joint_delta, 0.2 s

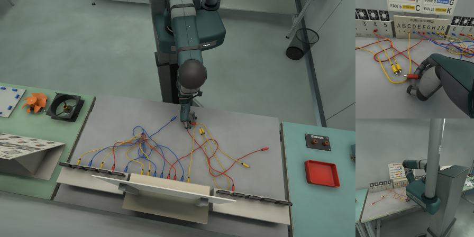R joints 4 90 129 -89 51, 383 15 -3, 40 44 -80, 74 -67 0, 4, tips 18 33 106, 18 61 107, 6 43 71. Torso joints 867. Base. Camera 790 -132 943, -44 6 -90, 17 98 -1

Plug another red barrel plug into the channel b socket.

R500501499500498505t500496500i499503501m500500504 B500500500
